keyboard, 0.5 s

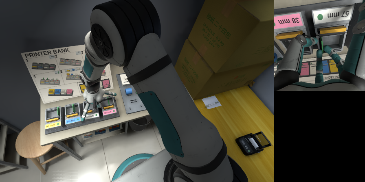R -160 753 399, -4 100 2, -73 -5 68, 25, tips 0 -21 147, 112 -37 129, 12 16 147, -12 16 147, -112 -37 129. Base. Camera 815, 8 83 55, 100 -10 0

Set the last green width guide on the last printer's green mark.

> d16 r30 w8 q4 x10 thumb 0 6 0 middle -3 -4 0 ring 3 -5 0
